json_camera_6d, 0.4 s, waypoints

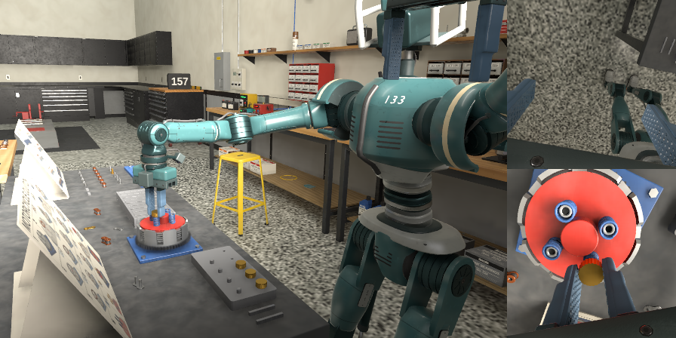R -260 112 1067, -2 97 23, 89 12 -43, 23. L 206 -115 464, -1 97 23, -46 -21 86, 110. Base. Camera 1355, 1 -97 -23
{"right": {"position": [-0.260, 0.112, 1.067], "rotation": [0.448, -0.197, 0.872, 0.894, 0.116, -0.433], "gripper": 0.023}, "left": {"position": [0.206, -0.115, 0.464], "rotation": [-0.889, 0.096, -0.447, -0.457, -0.213, 0.863], "gripper": 0.110}, "base": [0.000, 0.000, 0.000]}

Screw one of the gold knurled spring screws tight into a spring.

{"right": {"position": [-0.260, 0.112, 1.067], "rotation": [0.448, -0.198, 0.872, 0.894, 0.116, -0.433], "gripper": 0.038}, "left": {"position": [0.206, -0.115, 0.463], "rotation": [-0.889, 0.096, -0.447, -0.458, -0.213, 0.863], "gripper": 0.110}, "base": [0.000, 0.000, 0.000]}
